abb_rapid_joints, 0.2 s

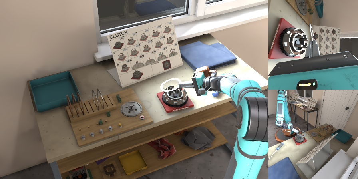R joints 50 -6 130 82 64 -31, 554 -275 134, 87 35 -34, 30 17 94, 0. Camera -161 671 1103, 57 -50 -65, -68 -73 -2
MoveAbsJ [49.8,-6.4,129.8,82.1,64.3,-31.0], vmax, fine, tool0;
g_MoveTo 0.4;

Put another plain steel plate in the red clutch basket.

MoveAbsJ [53.4,-5.0,132.4,88.0,67.8,-34.9], vmax, fine, tool0;
g_MoveTo 0.1;
